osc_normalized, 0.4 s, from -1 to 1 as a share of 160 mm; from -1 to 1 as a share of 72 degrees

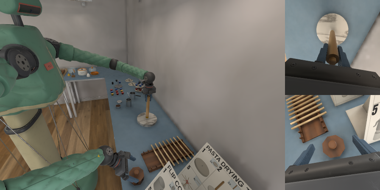R 608 -515 95, 71 -5 -71, -7 -100 0, 110. L 819 -18 226, 0 1 -100, 100 8 0, 27. Base. Camera 534 -930 789, 22 85 -48, 97 -23 3

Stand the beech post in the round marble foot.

[-0.003, 0.001, 0.003, 0.000, 0.000, 0.000, -1.00, -0.003, 0.004, -0.031, 0.000, 0.000, 0.000, 1.00, 0.000, 0.000, 0.000]
